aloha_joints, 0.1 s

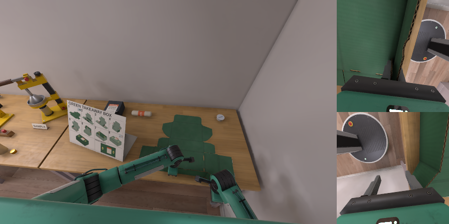R joints -16 16 -20 115 8 -95 -62, 318 -203 923, -1 -1 -100, 100 -5 -1, 72. L joints 25 13 -67 87 28 -87 -31, 425 0 901, -1 1 -100, -100 6 1, 11. Torso joints 942. Base. Camera 132 5 1732, 67 5 -74, 7 -100 0
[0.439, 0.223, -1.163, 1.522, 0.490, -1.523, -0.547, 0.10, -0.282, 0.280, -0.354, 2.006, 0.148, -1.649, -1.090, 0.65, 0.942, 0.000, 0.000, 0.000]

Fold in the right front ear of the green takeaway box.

[0.439, 0.222, -1.163, 1.520, 0.491, -1.522, -0.547, 0.00, -0.234, 0.282, -0.323, 1.919, 0.177, -1.610, -1.132, 0.65, 0.943, 0.000, 0.000, 0.000]
